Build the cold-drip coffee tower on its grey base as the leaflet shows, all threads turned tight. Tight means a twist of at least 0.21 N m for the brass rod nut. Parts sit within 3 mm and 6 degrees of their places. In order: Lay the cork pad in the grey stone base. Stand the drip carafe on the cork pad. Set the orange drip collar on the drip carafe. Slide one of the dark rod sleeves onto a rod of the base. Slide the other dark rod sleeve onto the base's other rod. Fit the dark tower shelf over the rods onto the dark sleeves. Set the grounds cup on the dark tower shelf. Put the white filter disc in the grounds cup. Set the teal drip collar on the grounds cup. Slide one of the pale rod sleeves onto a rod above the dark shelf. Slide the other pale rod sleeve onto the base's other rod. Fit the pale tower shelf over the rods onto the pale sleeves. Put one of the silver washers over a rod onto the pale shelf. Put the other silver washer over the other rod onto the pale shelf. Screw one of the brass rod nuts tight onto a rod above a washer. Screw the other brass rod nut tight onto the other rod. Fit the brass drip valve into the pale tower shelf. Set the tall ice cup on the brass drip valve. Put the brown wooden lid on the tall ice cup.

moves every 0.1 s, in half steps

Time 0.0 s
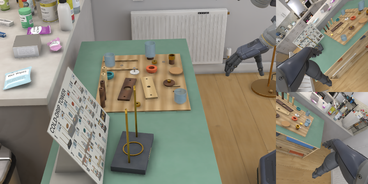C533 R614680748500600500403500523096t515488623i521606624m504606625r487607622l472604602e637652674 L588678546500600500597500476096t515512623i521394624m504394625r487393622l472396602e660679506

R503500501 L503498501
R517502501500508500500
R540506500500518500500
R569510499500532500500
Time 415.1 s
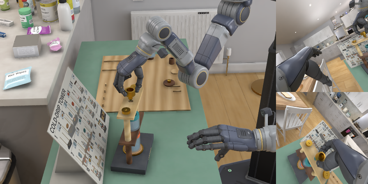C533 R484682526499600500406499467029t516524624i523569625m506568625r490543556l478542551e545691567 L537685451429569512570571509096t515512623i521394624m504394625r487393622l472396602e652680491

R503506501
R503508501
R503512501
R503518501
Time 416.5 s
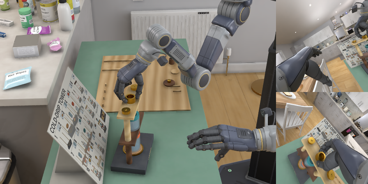C533 R484689526500600500406500467029t515524624i524569625m506569625r490543556l478542551e548695569 L537685451429569512570571509096t515512623i521394624m504394625r487393622l472396602e652680491

Rt500505499i499498500m500497499
Rt501500500i499500500m500500499
Rt501498500i500502500m500501500
Rt500497500i500503500m500503500
Rt500496500i500504500m500504500
Rt500493500i500507500m500508500r500499502l500499501
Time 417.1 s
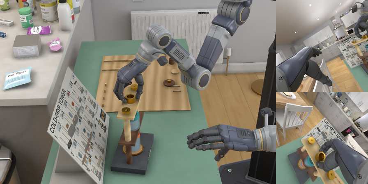C533 R484689526500600500406500467036t515521624i524572625m506572625r490543556l478542551e548695569 L537685451429569512570571509096t515512623i521394624m504394625r487393622l472396602e652680491

Rt500486500i500515500m500515500r500497503l501497503
Rt500484500i500516500m500516500r500499505l500499504
Rr500499503l500499503
Rr500500502l501499506
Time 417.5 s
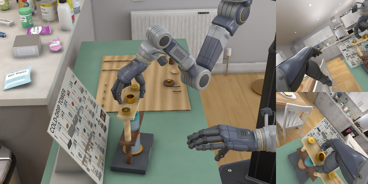C533 R484689526500600500406500467069t515505625i524589625m506589625r490541560l478540554e548695569 L537685451429569512570571509096t515512623i521394624m504394625r487393622l472396602e652680491

Rr500500502
Rr500500502
R503488501r500500502
R503470501r500500502
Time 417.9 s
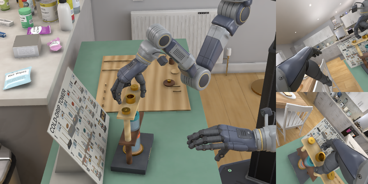C533 R484688526500600500406500467072t515503624i524590625m506590625r490541563l479539559e548695569 L537685451429569512570571509096t515512623i521394624m504394625r487393622l472396602e652680491

R503452510500502500500r500500502
R503446522500506500500r500500502
R500460548500512500500
R500490580500520500500
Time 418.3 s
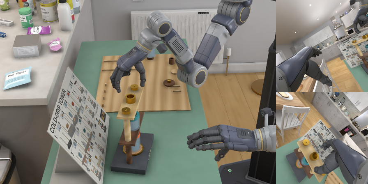C533 R484679532499600500404499472072t515503624i524590625m506590625r490541565l479539559e544690567 L538685451429569512570571509096t515512623i521394624m504394625r487393622l472396602e652680491

R498512601500524500500
R498518607500526500500
R498518607502526499500
R497518606502526499500
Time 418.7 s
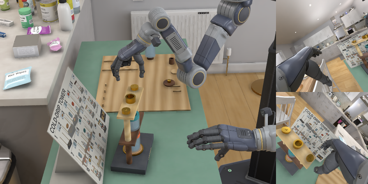C533 R483682554499600500400499491072t515503624i524590625m506590625r490541565l479539559e545697575 L537685451429569512570571508096t515512623i521394624m504394625r487393622l472396602e652680491

R497518606500528500500
R497518606500528500500
R499518605502526499500
R499518605502526499500
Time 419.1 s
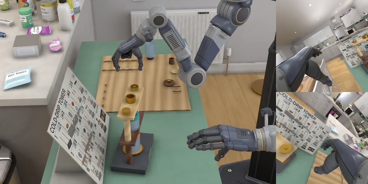C533 R482687577499600500401499511072t515503624i524590625m506590625r490541565l479539559e546701583 L537685451429569512570571509096t515512623i521394624m504394625r487393622l472396602e652680491

R499518605500526500500
R500518607500526500500
R500518607500528500500
R504518606500528500500
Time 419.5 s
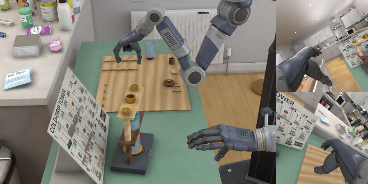C533 R481691601500600500405500531072t515503624i524590625m506590625r490541565l479539559e547704590 L537685451429569512570571509096t515512623i521394624m504394625r487393622l472396602e652680491

R505518605502526499500
R507518605502526499500
R509518604501528502500e504508532
R512518605501528502500
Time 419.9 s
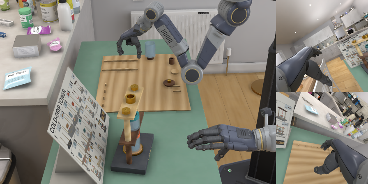C533 R482695624500600500414500550072t515503624i524590625m506590625r490541565l479539559e548706597 L537685451429569512570571509096t515512623i521394624m504394625r487393622l472396602e652680491

R514520605500528500500
R518520603500528500500
R520518605502526499500
R522518604502526499500
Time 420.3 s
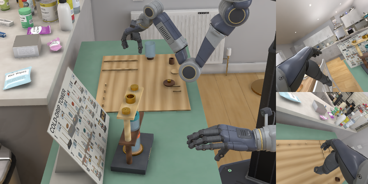C533 R485700647500600500426500567072t515503624i524590625m506590625r490541565l479539559e547706603 L537685451429569512570571508096t515512623i521394624m504394625r487393622l472396602e652680491

R524518604501526502500
R526518603501526502500
R530518602503526501500
R531518599502526499500
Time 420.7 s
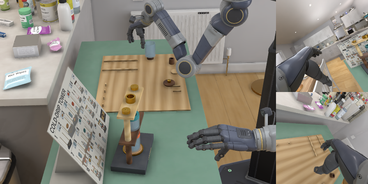C533 R491705670500600500441500580072t515503624i524590625m506590625r490541565l479539559e546705609 L537685451429569512570571508096t515512623i521394624m504394625r487393622l472396602e652680491

R533518599500526500500
R533518601501528502500
R535518600503528501500
R535518600502526499500
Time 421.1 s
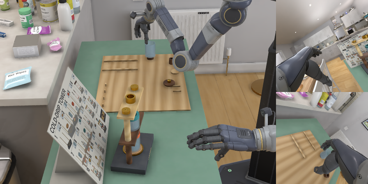C533 R498709692500600500458500591072t515503624i524590625m506590625r490541565l479539559e543702616 L537685451429569512570571508096t515512623i521394624m504394625r487393622l472396602e652680491

R535518600500526500500
R535518600501526502500
R533526592503526501500
R529536581502524499500
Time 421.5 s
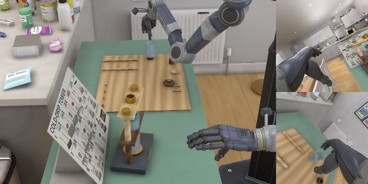C533 R505714713500600499477500597072t515503624i524590625m506590625r490541565l479539559e541698626 L537685451429569512570571508096t515512623i521394624m504394625r487393622l472396602e652680491

R520544559502516499500
R511546530
R505534509
R503516501
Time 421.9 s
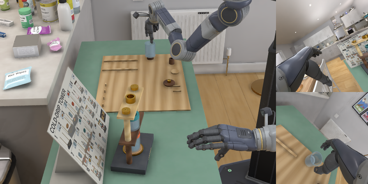C533 R507723722500600500484500599072t515503624i524590625m506590625r490541565l479539559e542698629 L537685451429569512570571508096t515512623i521394624m504394625r487393622l472396602e652680491

hold
hold
hold
hold
R502510499
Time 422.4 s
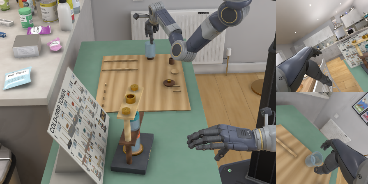C533 R507724722500600500484500599072t515503624i524590625m506590625r490541565l479539559e543698629 L537685451429569512570571508096t515512623i521394624m504394625r487393622l472396602e652680491

R501526497
R501540497
R502548499
R503542501
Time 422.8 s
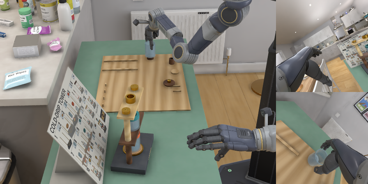C533 R507733721500600500484500599072t515503624i524590625m506590625r490541565l479539559e545700628 L537685451429569512570571509096t515512623i521394624m504394625r487393622l472396602e652680491

R503530501
R503516501
hold
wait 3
Rt500505500i500495500m500495500
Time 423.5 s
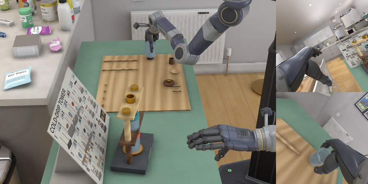C533 R507736721500600500484500599072t515503624i524590625m506590625r490541565l479539559e546701627 L537685451429569512570571509096t515512623i521394624m504394625r487393622l472396602e652680491

hold
Rt500505500i500495500m500495500
Rt500504500i500495500m500495500
Rt500504500i500495500m500495500
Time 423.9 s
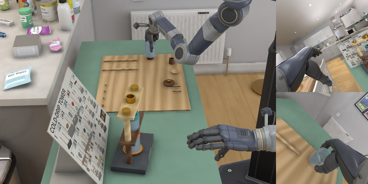C533 R507736721500600500484500599060t515508624i524584625m506584625r490541565l479539559e546701627 L537685451429569512570571509096t515512623i521394624m504394625r487393622l472396602e652680491

Rt500504500i500495500m500495500
Rt500504500i500495500m500495500
Rt500499500i500499500m500500499
Rt500505500i500499500m500499500
Rt500511499i500497499m500496499r500500498l500500498
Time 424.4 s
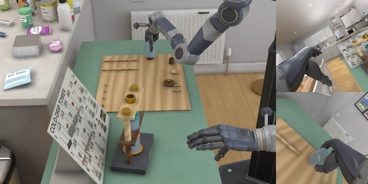C533 R507736721500600500484500599055t515511625i524580625m506581625r490541565l479539559e546701627 L537685451429569512570571509096t515512623i521394624m504394625r487393622l472396602e652680491

Rt501515498i499494499m500494499r500500497
Rt501513499l501500497
R504496501t501513499i499492500m500492499r500500497
R504494501r500500497l501501497
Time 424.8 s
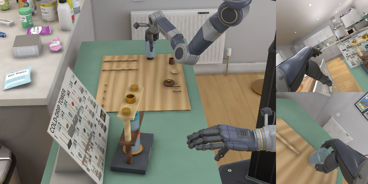C533 R507736721500600500484500599053t515512624i524579625m506580625r490541562l479539556e546701627 L537685451429569512570571508096t515512623i521394624m504394625r487393622l472396602e652680491

R502490499
R502482499r500500497l500500498
R503472501l500500498
R503462501
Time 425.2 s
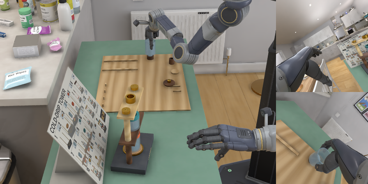C533 R507732722500600500484500599053t515512624i524579626m506579625r490541558l479540553e545700627 L537685451429569512570571508096t515512623i521394624m504394625r487393622l472396602e652680491

R503460501r500501498l500501498
R502462499
R502472499
R503486501r499501499l500501499
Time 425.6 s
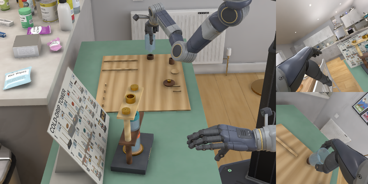C533 R507725721500600500484500599053t515512624i524579626m506579625r490541557l479540552e543698628 L537685451429569512570571509096t515512623i521394624m504394625r487393622l472396602e652680491

hold
hold
hold
R497490478500496500500
R491482450500490500500t500513499i499494499m500494499r500501499
